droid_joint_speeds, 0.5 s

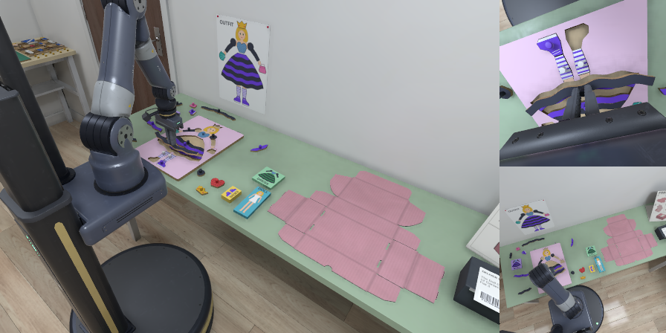R joints -21 37 116 1 27 20, 358 119 60, 0 1 -100, -1 100 1, 10. Torso joints 493. Base. Camera -288 -776 763, 63 48 -61, 62 -79 2

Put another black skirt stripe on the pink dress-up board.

[0.04, 0.12, 0.01, 0.00, -0.13, -0.04, 1.00, 0.000, 0.000, 0.000, 0.000]
